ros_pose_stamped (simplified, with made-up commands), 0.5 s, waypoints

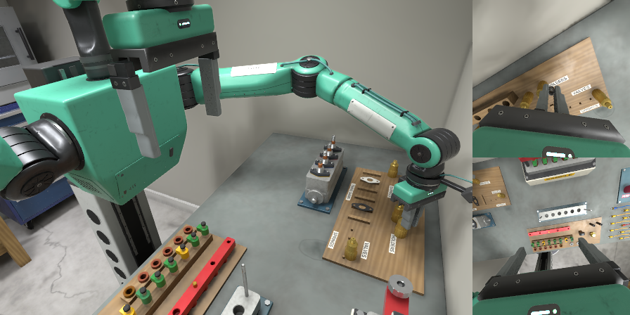R 465 -188 474, 0 0 -100, 0 -100 0, 110. L 767 202 88, 0 1 -100, -65 -76 -1, 12. Base. Camera 674 -411 592, -47 73 -50, 87 49 -9
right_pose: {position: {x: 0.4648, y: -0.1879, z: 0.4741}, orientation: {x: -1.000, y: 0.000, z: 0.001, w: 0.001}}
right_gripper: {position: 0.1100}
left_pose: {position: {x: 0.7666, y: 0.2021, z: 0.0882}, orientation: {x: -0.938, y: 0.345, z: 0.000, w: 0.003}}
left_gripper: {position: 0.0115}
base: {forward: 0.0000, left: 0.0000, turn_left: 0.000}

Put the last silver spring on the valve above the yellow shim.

right_pose: {position: {x: 0.4645, y: -0.1872, z: 0.4744}, orientation: {x: -1.000, y: 0.000, z: 0.001, w: 0.000}}
left_pose: {position: {x: 0.6853, y: 0.2379, z: 0.1510}, orientation: {x: -0.972, y: 0.237, z: 0.001, w: -0.001}}
left_gripper: {position: 0.0065}
base: {forward: 0.0002, left: -0.0002, turn_left: 0.000}
